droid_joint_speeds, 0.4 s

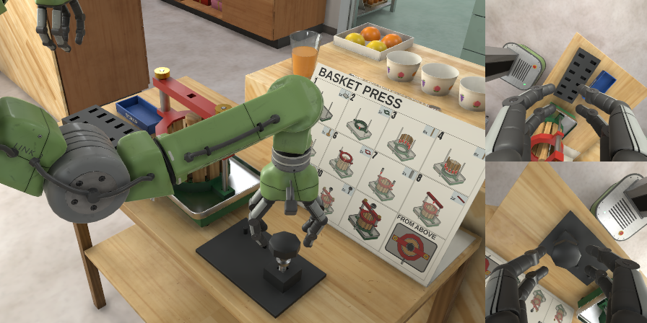R joints 13 -15 47 68 136 124 -13, 454 -286 126, 0 0 -100, -73 68 0, 59, tips 19 -38 147, 18 38 147, -18 38 147, -18 -38 147. L joints 29 -31 87 58 65 -154 -111, 400 377 284, 0 0 -100, 83 55 -1, 32, tips 18 24 147, 18 -24 146, -18 -24 147, -18 24 147. Torso joints 822. Base. Camera -22 -709 728, 54 61 -58, 75 -66 1

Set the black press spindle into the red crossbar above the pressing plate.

[0.01, 0.01, -0.06, 0.00, 0.06, -0.07, 0.04, 0.53, 0.000, 0.000, 0.000, 0.000, 0.000, 0.000, 0.000, 0.000, 0.000, 0.000, 0.000, 0.000, 0.00, 0.00, 0.00, 0.00, 0.00, 0.00, 0.00, 0.74, 0.000, 0.000, 0.000, 0.000, 0.000, 0.000, 0.000, 0.000, 0.000, 0.000, 0.000, 0.000, 0.000, 0.000, 0.000, 0.000]
